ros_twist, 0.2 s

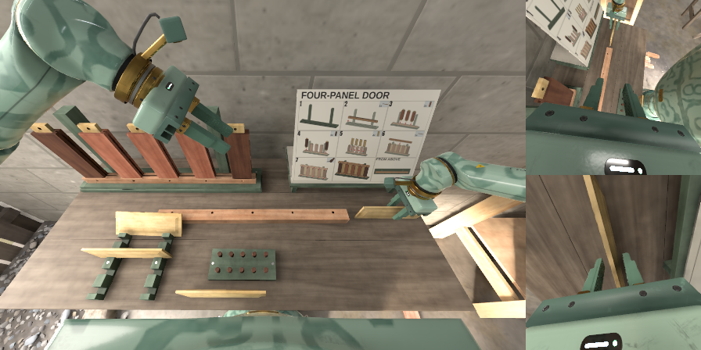R 424 -441 56, 0 0 -100, 100 -1 0, 34. L 397 70 390, 1 -71 -71, -100 0 -1, 35. Base. Head 0 51. Camera 145 0 600, 62 0 -78, 0 -100 0

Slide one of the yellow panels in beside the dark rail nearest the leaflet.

right_twist: {linear: {x: 0.003, y: 0.000, z: 0.001}, angular: {x: 0.00, y: 0.00, z: 0.00}}
right_gripper: {position: 0.000}
left_twist: {linear: {x: 0.000, y: 0.000, z: 0.000}, angular: {x: 0.00, y: 0.00, z: 0.00}}
left_gripper: {position: 0.035}
cmd_vel: {linear: {x: 0.000, y: 0.000}, angular: {z: 0.00}}
head: {pan: 0.00, tilt: 0.00}
